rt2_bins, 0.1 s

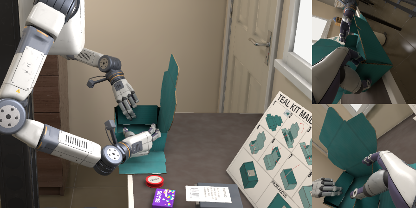R 319 -132 81, 0 100 -8, 99 1 11, 81, tips 20 2 127, 24 97 126, 8 99 126, -10 42 59, -21 41 53. L 302 95 44, 50 -9 -86, 0 99 -11, 25, tips 14 -26 123, 23 -67 125, 6 -65 124, -10 -40 62, -21 -40 57. Base. Camera 240 -1583 720, 9 93 -35, 100 -8 3

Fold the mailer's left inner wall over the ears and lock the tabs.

0 128 128 128 128 128 128 34 128 128 128 128 128 128 128 128 128 128 128 128 128 128 128 129 129 128 128 128 128 232 128 128 128 128 129 128 128 129 127 128 128 127 128 128 127 128 128 128
